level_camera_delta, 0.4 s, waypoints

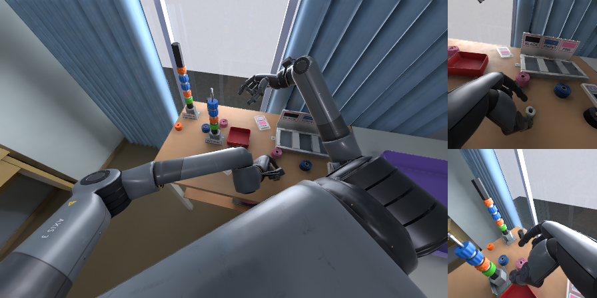R 90 387 516, -69 63 -37, -39 11 91, 33, tips 17 12 123, 27 80 125, 6 44 75, -13 40 66. L 205 547 256, 68 73 -8, 2 -13 -99, 18, tips 17 -22 123, 26 -69 125, 6 -44 74, -13 -41 66. Base. Head -27 56. Camera 579, 0 83 56, 100 0 0

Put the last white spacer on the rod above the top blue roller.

R500500500500500500499t500500500i500500500m500500500r500500499 L516521500500500500502t500501501i500498500m500500501r500501500 E501500
